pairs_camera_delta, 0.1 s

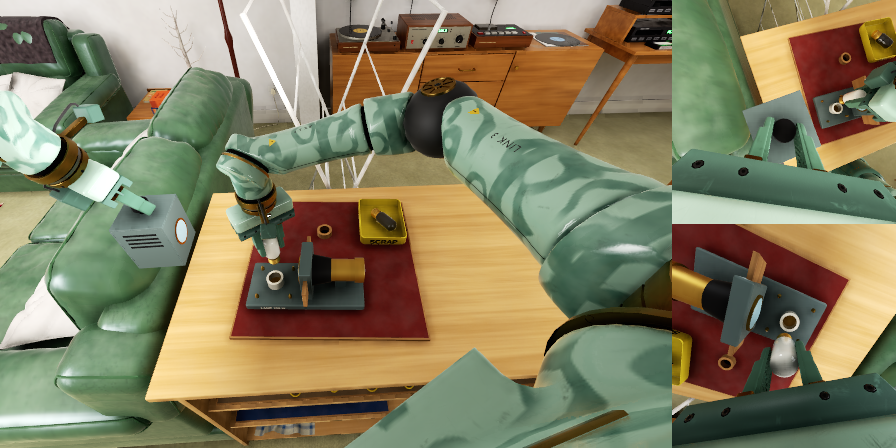R -135 45 629, 2 68 74, -82 43 -38, 31. L -345 -35 530, 20 35 92, 88 34 -32, 29. Base. Head -32 47. Camera 1451, 0 -68 -73

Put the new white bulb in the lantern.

R: position x=-2 y=+19 z=-5 rotation rx=-0.6 ry=-2.5 rz=-2.7 grip=-4 | L: position x=+0 y=+0 z=-1 grip=-10 | base forward=+0 left=+0 turn_left=+0.0
